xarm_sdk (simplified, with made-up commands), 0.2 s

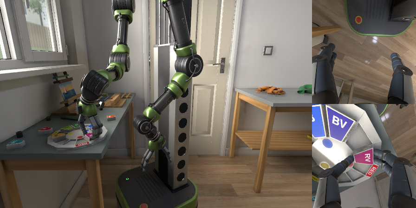R 392 134 772, -1 2 -100, -51 86 2, 46, tips 0 -32 145, 12 31 147, -12 31 146. L 111 220 579, 0 0 -100, -100 5 0, 126, tips 0 75 145, 12 -74 147, -12 -74 147. Base. Camera 477 864 1089, -47 -84 -26, -87 49 -1
right.set_servo_cartesian([391.6, 134.0, 772.2, 178.7, 0.4, -149.5])
right.set_gripper_position(309)
right.move_thumb(0.0, -32.3, 145.0)
right.move_index(11.5, 30.6, 146.9)
right.move_middle(-11.5, 30.7, 146.4)
left.set_servo_cartesian([111.1, 219.5, 578.5, -180.0, -0.1, -93.0])
left.set_gripper_position(850)
left.move_thumb(0.0, 75.2, 145.4)
left.move_index(11.5, -74.1, 146.5)
left.move_middle(-11.5, -74.1, 146.5)
base.move(0.0, 0.0, 0.0)

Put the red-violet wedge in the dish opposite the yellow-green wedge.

right.set_servo_cartesian([391.0, 126.9, 792.6, 177.5, 2.5, -150.5])
right.set_gripper_position(391)
right.move_thumb(0.0, -40.3, 145.0)
right.move_index(11.5, 38.6, 146.9)
right.move_middle(-11.5, 38.6, 146.4)
left.set_servo_cartesian([111.1, 219.6, 578.5, -180.0, -0.1, -93.0])
base.move(-0.1, 0.0, 0.0)
